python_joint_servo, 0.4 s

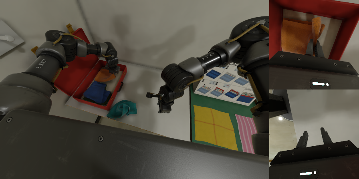R joints 98 8 -115 133 -69 -12 -67, 345 -107 962, 4 0 -100, 99 16 4, 44. L joints 86 24 -117 73 -61 -17 -46, 645 300 879, 28 22 -93, -10 -96 -26, 9. Torso joints 818. Base. Head 10 58. Camera 118 12 1499, 52 9 -85, 17 -98 0
right.servo_j([1.703, 0.145, -2.007, 2.329, -1.196, -0.213, -1.177])
right.gripper.move(0.044)
left.servo_j([1.494, 0.413, -2.048, 1.282, -1.058, -0.295, -0.808])
left.gripper.move(0.009)
torso.move(0.818)
base.move(0.000, 0.000, 0.000)
head.move(0.175, 1.013)

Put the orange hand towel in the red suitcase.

left.servo_j([1.487, 0.417, -2.042, 1.281, -1.043, -0.289, -0.811])
left.gripper.move(0.005)
